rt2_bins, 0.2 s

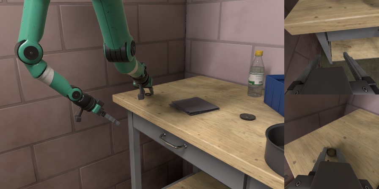R 399 169 925, 58 53 -63, 68 -74 0, 32. L 213 199 815, 72 0 -70, 0 -100 0, 80. Base. Camera -276 -790 1287, 53 79 -30, 83 -56 -3

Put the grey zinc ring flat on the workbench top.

0 128 128 130 132 125 128 170 128 128 128 128 128 128 0 128 128 128
